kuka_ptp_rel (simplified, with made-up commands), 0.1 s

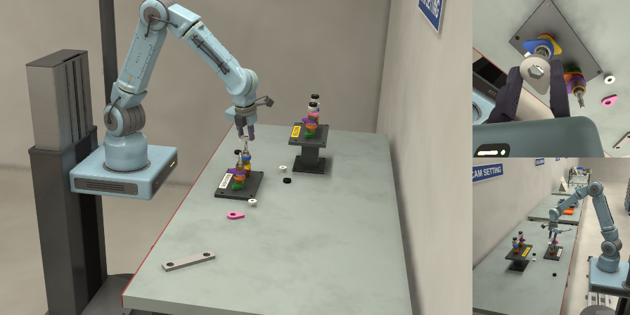R joints 28 20 20 115 -1 48 89, 505 -46 161, 13 23 -97, 87 -50 0, 34. Torso joints 511. Base. Camera 790 -1773 783, -17 91 -37, 98 20 2

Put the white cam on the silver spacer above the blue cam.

PTP_REL {A1 -0.05, A2 0.34, A3 -0.05, A4 0.32, A5 0.24, A6 -0.75, A7 0.06}
GRIP(24.5)
